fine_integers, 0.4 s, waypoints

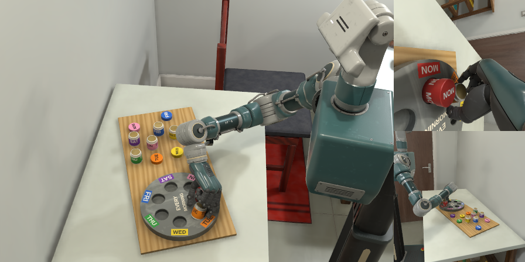R 371 51 54, 21 52 -83, -93 36 -1, 34, tips 16 13 124, 15 80 126, 7 44 74, -10 41 64, -22 39 58. Base. Camera 185 805 1110, 18 -70 -69, -96 -26 1
37123,5086,5388,-14860,21539,4404,3355,1558,1325,12431,1527,7987,12580,654,4374,7389,-1030,4100,6425,-2169,3888,5786,0,0,0

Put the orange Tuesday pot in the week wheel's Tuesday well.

37015,4941,5484,-14836,21805,4210,3369,1573,1354,12431,1547,8023,12578,655,4372,7321,-1030,4003,6556,-2144,3900,5893,-1,-5,0
